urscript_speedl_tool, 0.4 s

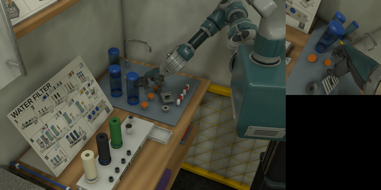R 30 886 1110, -3 100 1, -76 -3 65, 52, tips 15 13 125, 24 80 125, 6 80 126, -10 40 66, -22 39 60. Base. Camera 962, -1 64 77, 100 2 0

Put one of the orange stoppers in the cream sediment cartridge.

speedl(in_tool([0.002, 0.014, 0.061, 0.00, 0.00, 0.00]), a=5)
rq_move(152)
set_thumb([-0.001, 0.019, 0.000])
set_index([0.000, -0.019, 0.000])
set_middle([0.000, -0.021, 0.000])
set_ring([0.000, 0.000, 0.000])
set_little([0.000, 0.000, 0.000])
set_base([0.000, 0.000, 0.000])
